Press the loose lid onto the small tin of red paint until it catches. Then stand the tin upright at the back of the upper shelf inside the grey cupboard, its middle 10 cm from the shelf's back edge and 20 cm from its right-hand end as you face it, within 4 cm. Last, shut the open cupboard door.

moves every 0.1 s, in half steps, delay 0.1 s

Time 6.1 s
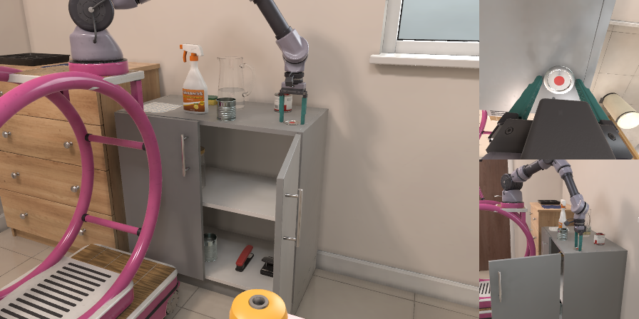C520 R548588606500600500592500460069e485450601

hold
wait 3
R497486500e495494509
R497472500
R497448503
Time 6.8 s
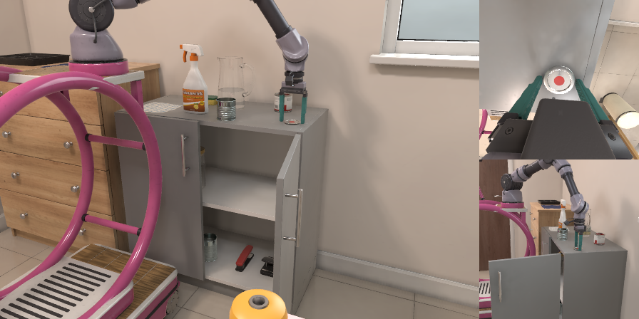C520 R548586606500600500592500460069e484449602

R498428509
R497416529
R494418547
R491434569
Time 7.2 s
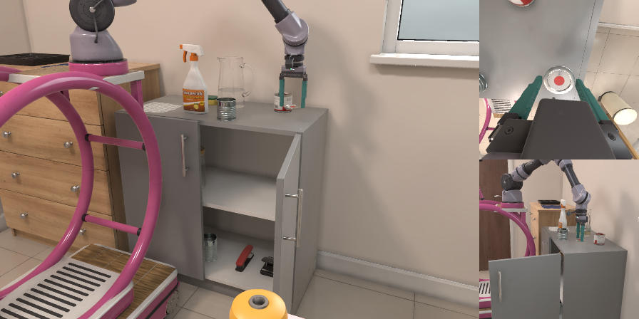C520 R548570612500600500592500460069e478438604

R490454586
R490476594
R492490598
R491498600
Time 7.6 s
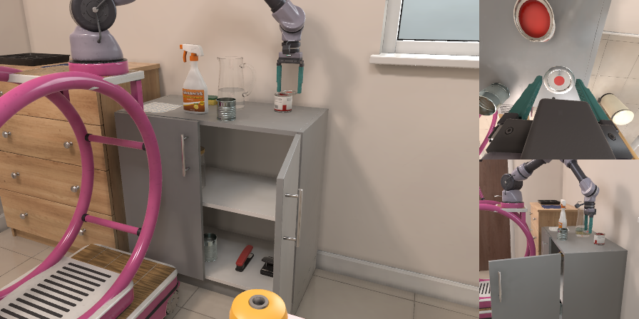C520 R547564629500600500591500460069e474437612

R491498600
R491498590
R492500577
R494504553
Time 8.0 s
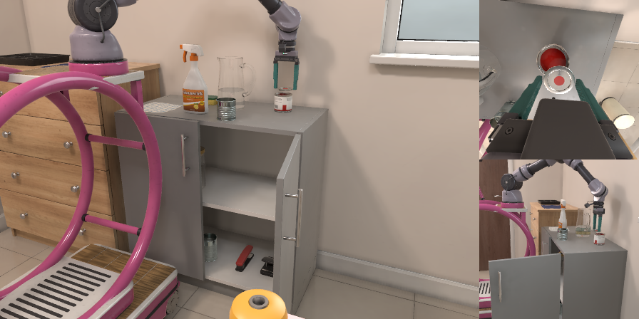C520 R545564650500600500592500460069e471442623

R495508530
R497504513
hold
hold
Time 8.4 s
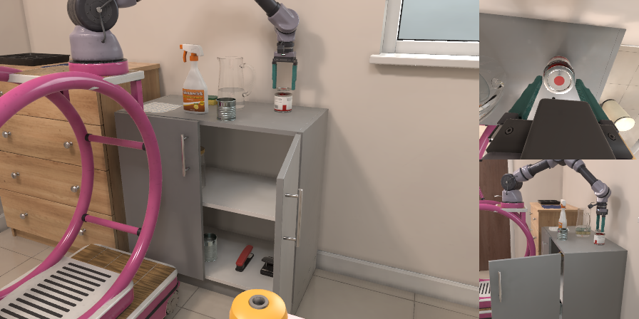C520 R545566656500600500592500460069e470445627

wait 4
R500496497
hold
hold
hold
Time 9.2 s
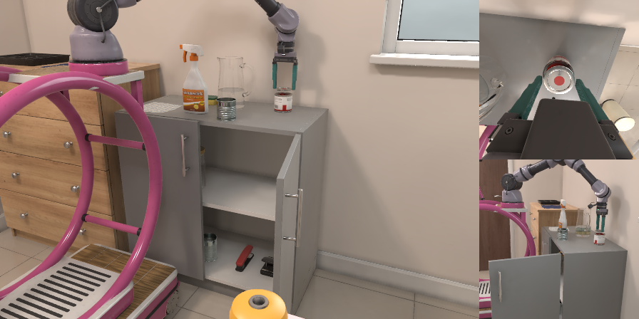C520 R545566656500600500592500460069e471445627

R496504499
R496510502
R496512502
R496512502
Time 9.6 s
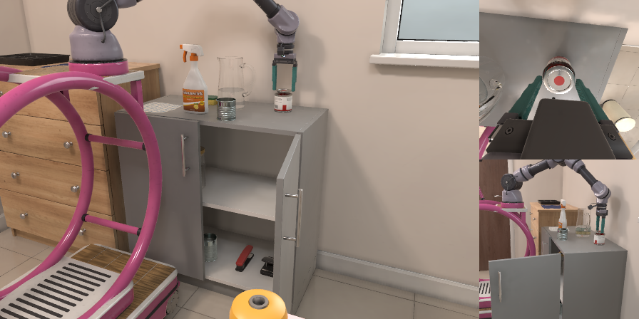C520 R545568656500600500592500460069e471446627

R497510500
R497506500500500500510
R498500499500500500509
hold
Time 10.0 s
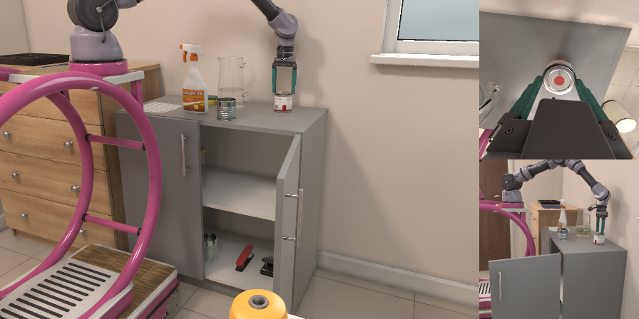C520 R544570656500600500592500460069e472448628

hold
hold
hold
hold
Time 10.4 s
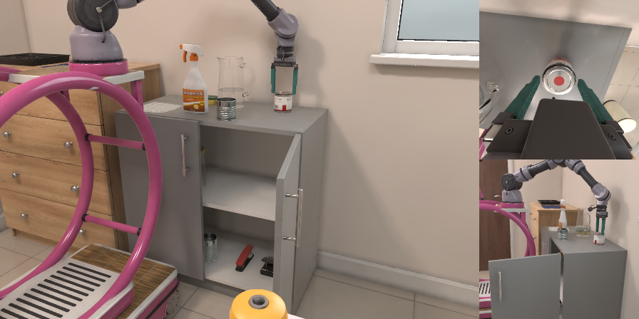C520 R545570656500600500592500460078e472448628

hold
hold
R497498500
R496498502
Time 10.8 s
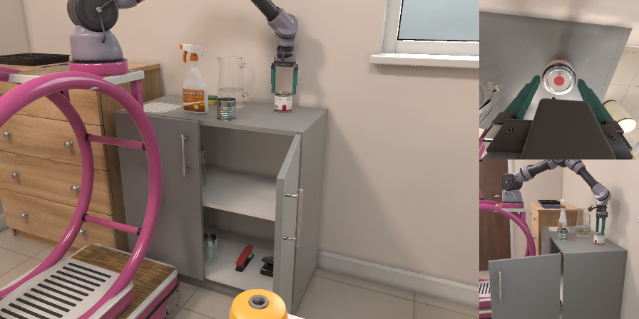C520 R544570656500600500592500460078e472448628

hold
hold
hold
R497486497
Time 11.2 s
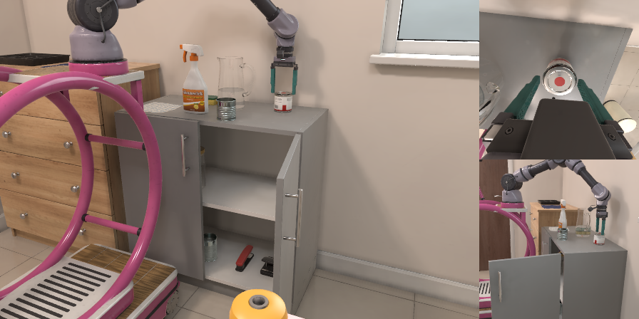C520 R544570657500600500592500460078e472448628

R497478497500500500460
R498482499500500500460
R498492499500500500460
R498496499
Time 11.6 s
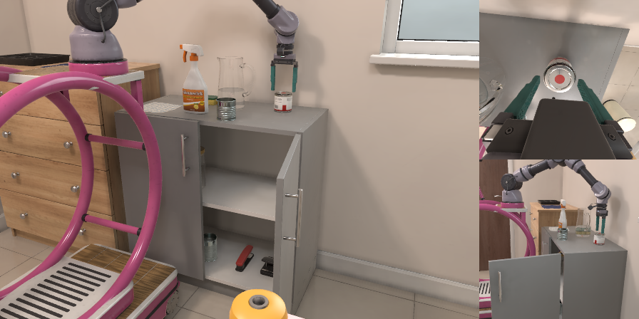C520 R544568657500600500592500460078e471447628

hold
R497496500500500500472
hold
hold
